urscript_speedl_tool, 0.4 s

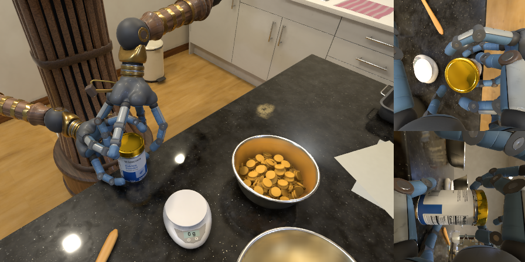R -165 594 530, 88 2 -48, -33 -71 -63, 140, tips 0 -80 179, 80 0 179, 0 80 179, -79 0 179. L -157 547 531, -3 87 -50, -100 0 7, 103, tips 0 62 179, 146 0 158, 0 -60 178, -146 0 158. Camera 672, 3 68 73, 100 -4 0

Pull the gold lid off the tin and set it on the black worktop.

speedl(in_tool([0.001, -0.001, -0.002, 0.00, 0.00, 0.00]), a=5) # right
rq_move(72) # right
set_thumb([0.000, 0.000, 0.000]) # right
set_index([0.000, 0.000, 0.000]) # right
set_middle([0.000, 0.000, 0.000]) # right
set_ring([0.000, 0.000, 0.000]) # right
speedl(in_tool([-0.003, 0.000, -0.002, 0.00, 0.00, 0.00]), a=5) # left
rq_move(125) # left
set_thumb([0.000, -0.009, -0.003]) # left
set_index([0.000, 0.000, 0.000]) # left
set_middle([0.000, 0.006, 0.000]) # left
set_ring([0.000, 0.000, 0.000]) # left
